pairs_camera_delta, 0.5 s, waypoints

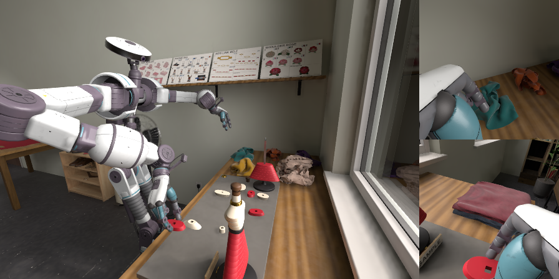R -130 293 681, 40 91 9, -36 24 -90, 23, tips 22 26 153, 23 83 155, 9 56 79. L 131 -91 1373, 40 91 9, -37 25 -89, 43, tips 22 -14 153, 22 -101 155, 9 -54 93. Base. Camera 1378, -4 -97 -25

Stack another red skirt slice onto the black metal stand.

R: position x=+62 y=-86 z=+75 rotation rx=+0.0 ry=+0.5 rz=+0.1 grip=-15 thumb thumb_x=+2 thumb_y=+20 thumb_z=-4 index index_x=+3 index_y=-19 index_z=-5 middle middle_x=+0 middle_y=+0 middle_z=+0 | L: position x=+0 y=+0 z=+0 grip=-1 thumb thumb_x=+0 thumb_y=+0 thumb_z=+0 index index_x=+0 index_y=+0 index_z=+0 middle middle_x=+0 middle_y=+0 middle_z=+0 | base forward=+0 left=+0 turn_left=+0.0
